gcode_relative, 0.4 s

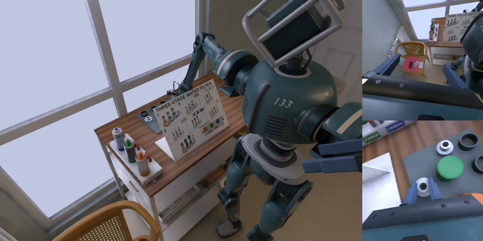R 181 -606 48, 64 2 -77, 2 -100 -1, 28. L 261 248 564, 42 -68 -60, -90 -22 -38, 110. Base. Camera 602 356 882, -36 -68 -64, -87 50 -4

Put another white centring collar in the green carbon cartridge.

T1 G91 G1 X34.8 Y-4.3 Z55.8 A-0.1 B0.1 C4.6 S19.6
